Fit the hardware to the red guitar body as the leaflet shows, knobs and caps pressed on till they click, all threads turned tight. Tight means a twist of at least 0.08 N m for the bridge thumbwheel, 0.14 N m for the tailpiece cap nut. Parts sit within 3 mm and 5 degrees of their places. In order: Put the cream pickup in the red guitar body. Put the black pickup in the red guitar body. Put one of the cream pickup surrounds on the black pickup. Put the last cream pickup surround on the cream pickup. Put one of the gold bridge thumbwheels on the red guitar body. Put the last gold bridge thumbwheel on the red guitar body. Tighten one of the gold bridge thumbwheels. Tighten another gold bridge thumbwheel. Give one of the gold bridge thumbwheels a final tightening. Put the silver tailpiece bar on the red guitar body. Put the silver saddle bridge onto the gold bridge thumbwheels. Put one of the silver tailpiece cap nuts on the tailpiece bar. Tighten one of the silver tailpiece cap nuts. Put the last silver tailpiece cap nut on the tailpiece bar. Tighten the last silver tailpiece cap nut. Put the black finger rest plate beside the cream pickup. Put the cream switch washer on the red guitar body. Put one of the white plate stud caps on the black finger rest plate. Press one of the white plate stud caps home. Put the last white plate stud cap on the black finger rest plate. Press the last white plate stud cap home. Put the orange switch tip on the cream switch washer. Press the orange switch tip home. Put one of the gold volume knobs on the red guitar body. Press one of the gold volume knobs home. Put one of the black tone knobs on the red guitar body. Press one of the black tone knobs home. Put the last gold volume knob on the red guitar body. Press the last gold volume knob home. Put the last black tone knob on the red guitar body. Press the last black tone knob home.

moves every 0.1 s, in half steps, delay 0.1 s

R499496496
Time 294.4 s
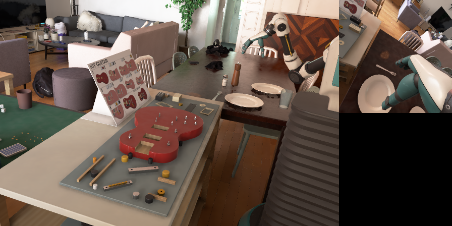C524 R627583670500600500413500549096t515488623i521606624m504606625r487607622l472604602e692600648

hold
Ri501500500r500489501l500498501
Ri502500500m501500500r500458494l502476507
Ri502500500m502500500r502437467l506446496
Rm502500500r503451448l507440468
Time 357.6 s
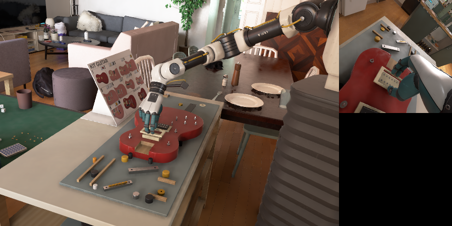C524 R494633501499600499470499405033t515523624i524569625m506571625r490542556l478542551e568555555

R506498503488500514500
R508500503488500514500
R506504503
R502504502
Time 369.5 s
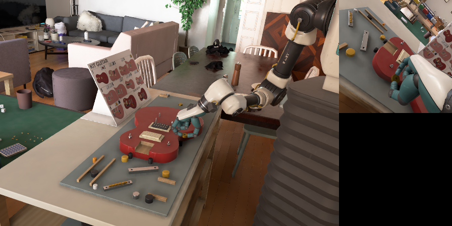C524 R524633489500600500402500521008t518531606i518563608m506545563r490542557l478542551e613594531

B536496429
B538495426
B538495424
B537495426
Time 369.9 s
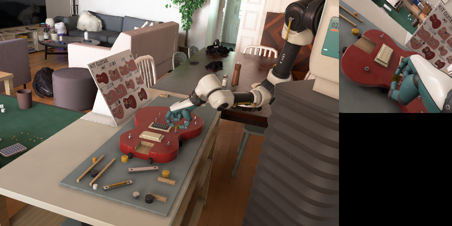C524 R517633508500600500409500541008t518531606i518563608m506545563r490542557l478542551e614594529

B536496429
B532497437
B527497447
B521498458
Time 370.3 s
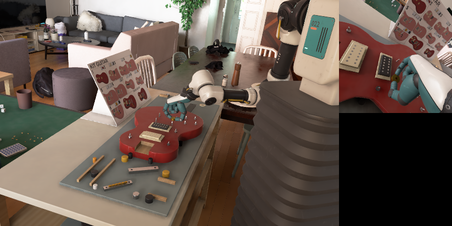C524 R515633526500600500419500558008t518531606i518563608m506545563r490542557l478542551e614594528

B515499470
B508499484
Rt500502499i501494497
hold
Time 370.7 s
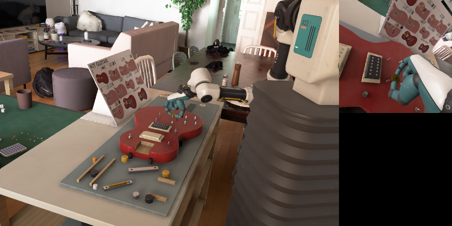C524 R515633533500600500423500564008t518530606i518563608m506545563r490542557l478542551e614594527

hold
hold
hold
hold
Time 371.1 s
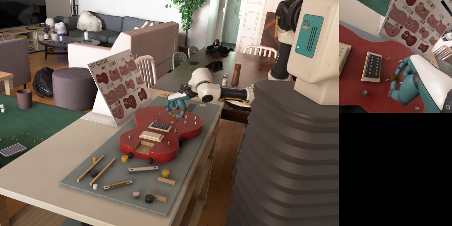C524 R515633533500600500423500564008t518530606i518563608m506545563r490542557l478542551e614594527

R497506496
R495512497
R493516495
R493514495
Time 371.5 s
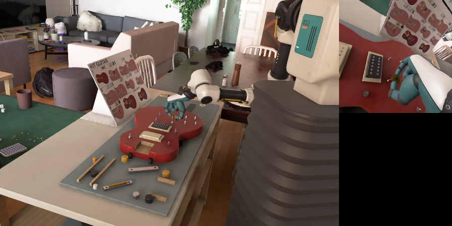C524 R515635532500600500423500564008t518530606i518563608m506545563r490542557l478542551e614594526

R495510495
hold
R500498498
hold
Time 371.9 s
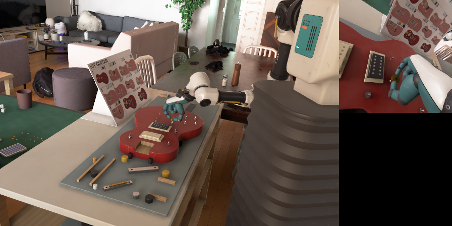C524 R514637532500600500423500564008t518530606i518563608m506545563r490542557l478542551e613595524

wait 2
R500498498
R500500500
R500504500
R500510500
R500516498
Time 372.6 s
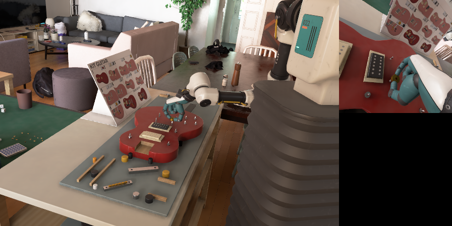C524 R514637532500600500423500564008t518530606i518563608m506545563r490542557l478542551e613595525

R502520498
R502520498
R500516498
R500510498
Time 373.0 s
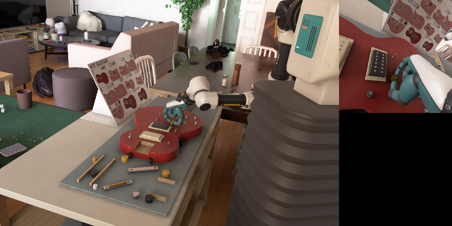C524 R514642532500600500423500564008t518530606i518563608m506545563r490542557l478542551e614595524

hold
hold
R499498496500498498500t499502499i500496498
Rt500501500i500498500
R500496498t500499500i500501500
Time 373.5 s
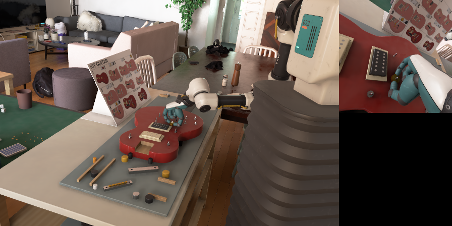C524 R514643532500600500423500564008t518530607i518563608m506545563r490542557l478542551e614595523

R500494498t500496500i500503500
R500488498t500494500i500505500
R500482498t499494501i499507500m500499505r500500502l500498503
R500466500t499497500i499505500m500498507r500498506l500499503
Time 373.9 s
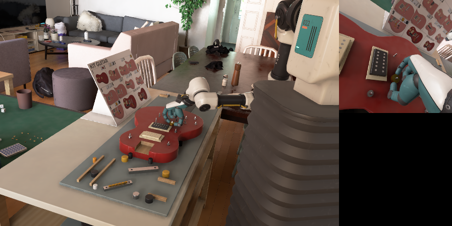C524 R514642532501600500423501564014t518526607i518566608m506545563r490542557l478542551e613595523

R501452506500502500500m500499507r500500505l501498505
R501438524500510500500m500500506r500500502l501500503
R505438548500520500500r500500502l500500503
R509452576500530500500r500500502l500500502
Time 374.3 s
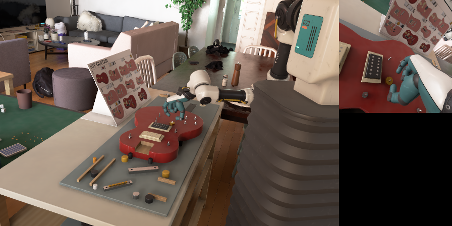C524 R514634534500600500424500565019t517523607i517571608m506543572r490541562l478540556e613593528

R513472593500538500500m500500501
R514486603502542500500r500500502l501500501
R512492603502542500500l501500501
R512496601502540500500
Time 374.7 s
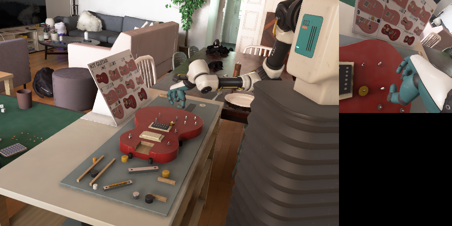C524 R517627552500600500442500582019t517523607i517571608m506543574r490541564l478540558e611583549

R512496601500540500500r500499501l500499501
R514496603500542500500
R512496603500542500500
R512496603502542498500
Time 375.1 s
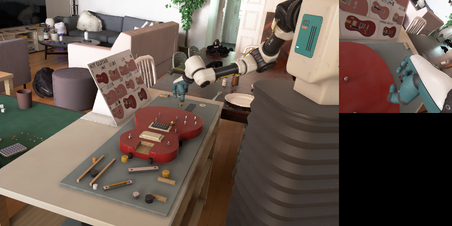C524 R520627572500600500467500594019t517523607i517571608m506543574r490540566l478539560e607566566

R512496601502542498500
R512496601502540500500
R514496603500540500500
R514498603500542500500
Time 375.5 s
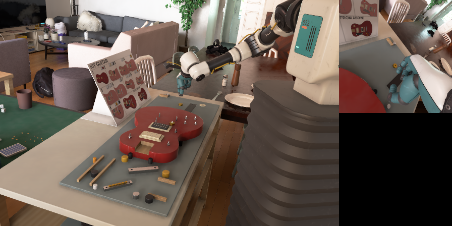C524 R522628593500600500495500600019t517523607i517571608m506543574r490540566l478539560e601553574

R512502601502540500500
R513520591502536500500
R512538571502528500500
R510546539500518500500
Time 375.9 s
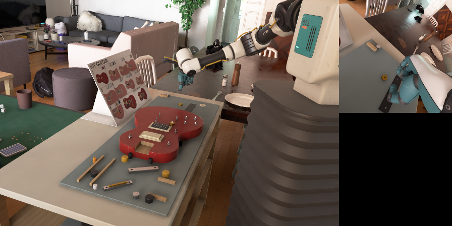C524 R525629614500600500522500598019t517523607i517571608m506543574r490540566l478539560e596555572

R504538514502508500500
R502520500
R501506496
hold
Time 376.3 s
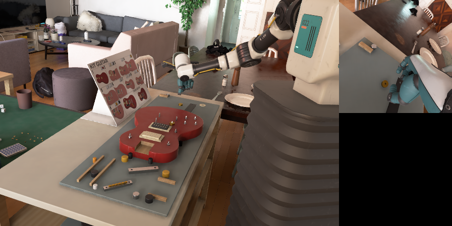C524 R526637619500600500530500595019t517523607i517571608m506543574r490540566l478539560e592565565

hold
hold
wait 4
R503508495
R503522495
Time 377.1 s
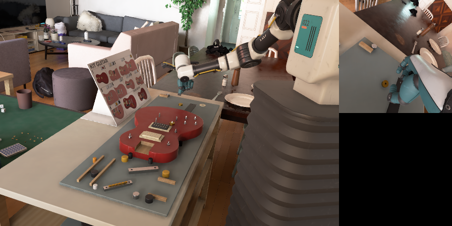C524 R526637619500600500530500595019t517523607i517571608m506543574r490540566l478539560e592566565

R505544495
R503558495
R503562495
R499550496
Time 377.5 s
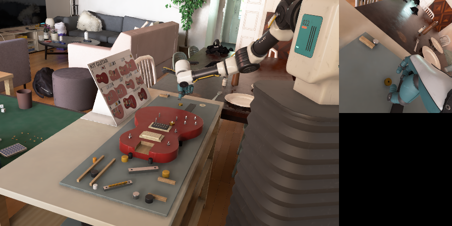C524 R527645619500600500530500595019t517523607i517571608m506543574r490540566l478539560e590571560

R501534496
R501518496
R502506498
hold
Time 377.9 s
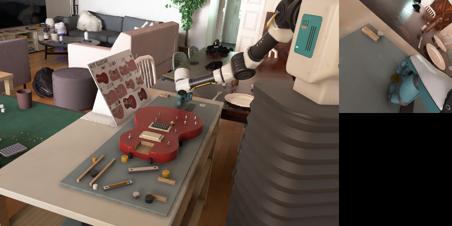C524 R527654618500600500530500595019t517523607i517571608m506543574r490540566l478539560e585576554

hold
Rt500505500i500495500
hold
hold
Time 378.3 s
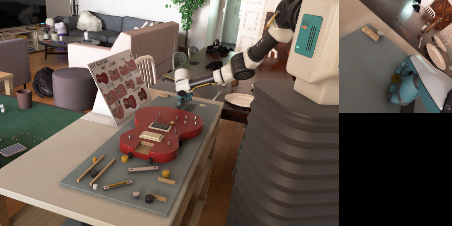C524 R527654619500600500530500595017t517524607i517570607m506543574r490540566l478539560e585576554

Ri500495501
hold
Rt501502500i501495500
Rt501503500i501494500
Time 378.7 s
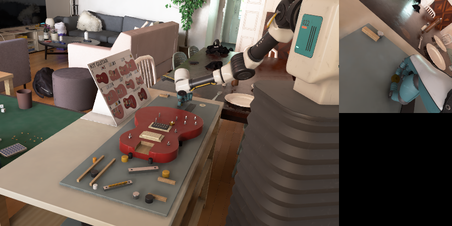C524 R527654619500600501530499595011t517528607i517565608m506543574r490540566l478539560e585576554

Rt500501500i500499500
Rt500501499i500498499l501500499
Rt500503498i501496498m500500497r500500497l501500497
R501496496
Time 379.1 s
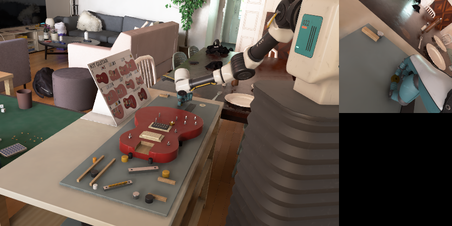C524 R527654619500600500530500595009t517529607i518563608m506543574r490540566l478539560e585576554

R502486498t500504498i501494498m500500497r500500497l501500497
R500470498m500500497r500500497l501501497
R500444498m500500497
R499426490500496500500m500500497r500500497l500500498
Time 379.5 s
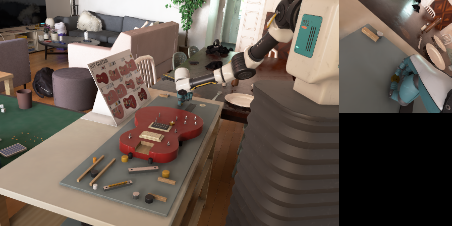C524 R527652618500600500530500595008t517530606i518562608m506543570r490540562l479539556e586575555

R492412471500486500500m500500497r500501497l500500498
R483412448498474500500
R473432419498460500500m500500497r500501498l500501499
R466456400498452498500
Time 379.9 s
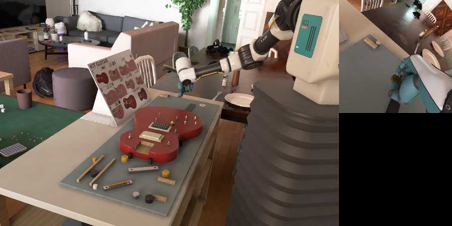C524 R525637614500600501522499598008t517530606i518562608m506543566r490541558l479540553e596565566

R460480390500446498500
R458490389500444500500m500501499r500501499l500501499
R460498388498444500500
R460498388498444500500
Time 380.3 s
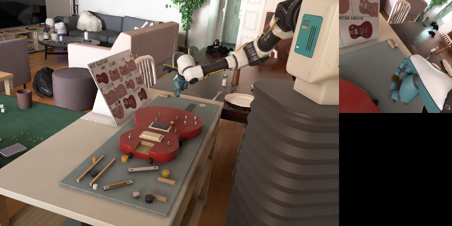C524 R518632594500600501487499599008t517530606i518562608m506544564r490541557l478541552e601564567

R458498389500444500500
R460496388500444500500
R458496387500444502500
R460498388498444500500
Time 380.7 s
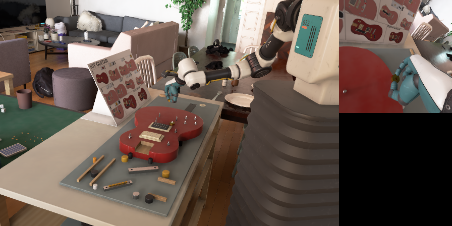C524 R510632572501600500450500587008t517530606i518562608m506544563r490542557l478541552e603575558

R460500390498444500500
R461500392500446500500
R464504400500450502500
R470510413500456500500
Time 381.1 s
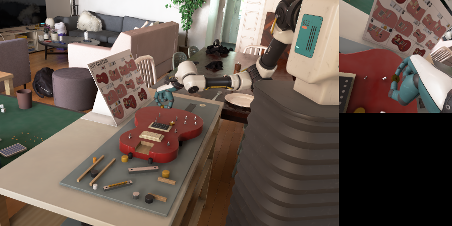C524 R502632551500600500422500562008t517530606i518562608m506544563r490542557l478541552e602586544

R479516438500470500500
R489520463500482500500
R496514484
hold
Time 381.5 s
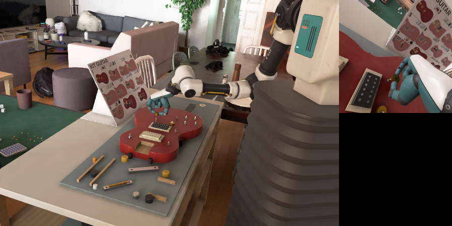C524 R497635538500600501410500543008t517530606i518562608m506544563r490542557l478541552e599592534

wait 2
R500496498
hold
R498498500
R498500502498500500500
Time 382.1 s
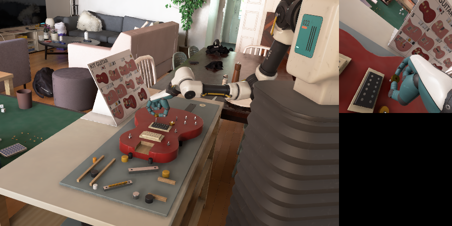C524 R497636537500600500409500542008t517530606i518562608m506544563r490542557l478541552e599592533

R498504502
R500508500
R500516498
R500520498
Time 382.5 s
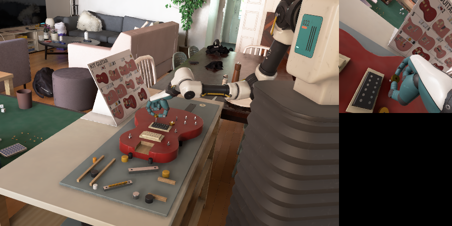C524 R496637538500600499409500542008t517530606i518562608m506544563r490542557l478541552e599592533

R500522498
R500518498
R500510498
hold
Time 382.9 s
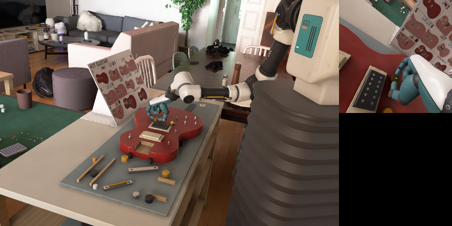C524 R496642538500600499409500542008t517530606i518562608m506544563r490542557l478541552e599592532

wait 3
R500498498
hold
hold
Rt500502499i500497499
R500498498500498500500t500499500i500499500
R500496498t500498500i500502500
R500494500t500496500i500504500
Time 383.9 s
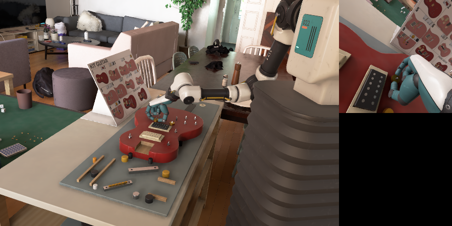C524 R496643538500600499409500542009t517530607i518563608m506544563r490542557l478541552e599593531

R500490500t499493500i499508500m500499503r500499502l500500502
R500486498i499506499m500500506r500500504l500499504
R500478498t500498500m500500506r500499503l500499503
R502468498m500500506r500499506l501498503
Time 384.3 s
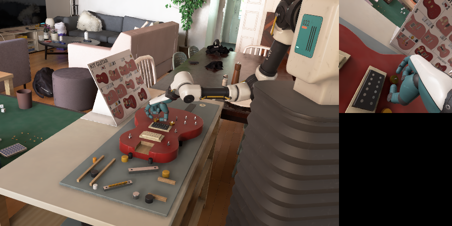C524 R496641538500600499409500541019t516523607i517570608m506544568r490541560l478540554e599592532

R502454498m500500505l501499504
R500446498502502500500r500500504l501499504
R500450498m500500502l500500502
R500462498i500499500r500500501l500500501
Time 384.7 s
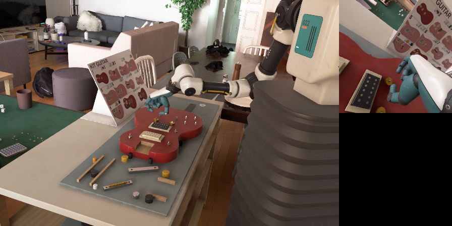C524 R496632538500600500409500542019t517523607i517571607m506544574r490540565l479539559e599591535

R500478498
hold
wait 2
Rt500500501i500501503m500500501
Rt501495508i500509511m499501511
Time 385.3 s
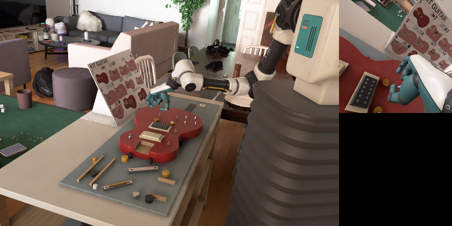C524 R496629538500600500409500542018t517524607i517570607m506544574r490540566l479539559e598590537

Rt502482516i501522517m498514535
Rt499472515i505530512m499537546
Rt500472507i506521505m501557535
Rt498482500i505509500m502547514
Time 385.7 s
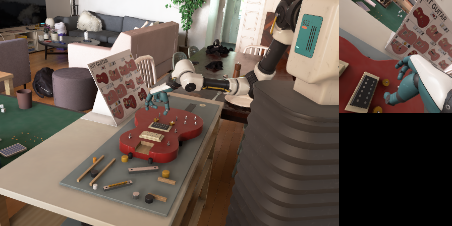C524 R496629538500600500409500542068t517500624i520599625m504568619r490540566l479539559e598590537

Rt498492499i503504499m502527502
hold
Rm500503500
hold
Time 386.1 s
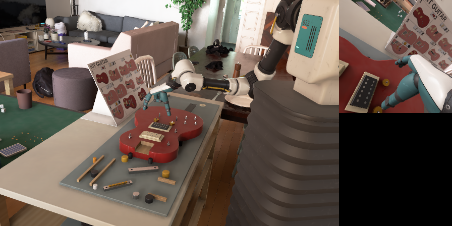C524 R496629538500600500409500542096t515488623i524605624m507606626r490540566l479539559e598590537

R502498498500498500500t500505501i500493501m500494499
R500498498500490500500t500511501i500484501m500488499
R500498498500480500500t500515501i500485501m500488500
R500498498500464500500t500513500i500488500m500487500
R502498498500450500500t500512500i500488500m500487500
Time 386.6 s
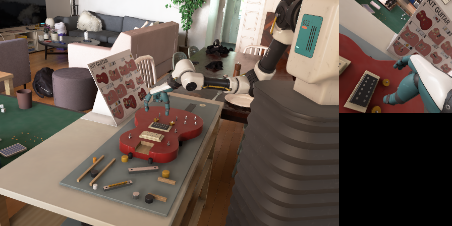C524 R496629538500600500406500534075t515501625i524589625m506594625r490540566l479539559e599589539

R500498498500436500500t500513500i500488500m500488500
R500500498500430500500t500513500i500488500m500488500
R500500498498426500500t500511500i500488500m500488500
R501500496498426500500t500509500i500495500m500488500
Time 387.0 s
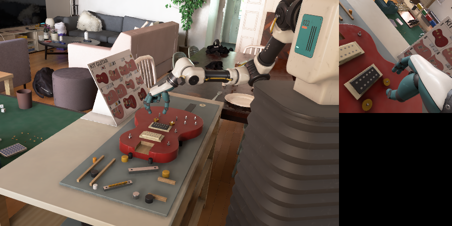C524 R496630538500600500400500491044t515517624i524574626m506577625r490540566l479539559e600581551

R499498496498426502500t500507500i500496500m500495500
R499500496500426500500t500503500i500498500m500496500
R500500498500424500500t500499500m500499500
R500500498500424500500t500504499i500496499m500496499r500500499l500500499
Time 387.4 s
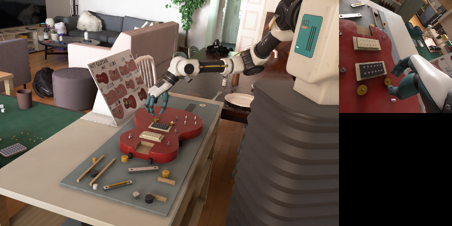C524 R496630538500600501417500444029t515524625i524568626m506569625r490540566l479539559e595572560

R499498496498426500500t500501500i500499500m500501500r500500501l500500501
R499498496498426500500t500505499i500498500m500499500r499500500l501500500
R499498496500424500500t499500500i500502500m500501500r500500501l500500501
R499498496500426500500
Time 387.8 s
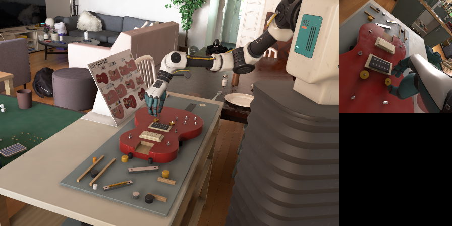C524 R496631538500600500455500411025t515527624i524566625m506568625r490540566l479539560e585571559

R499498496500432500500
R501500496500438498500t500499500
R501498496502454498500
R501498496502468500500
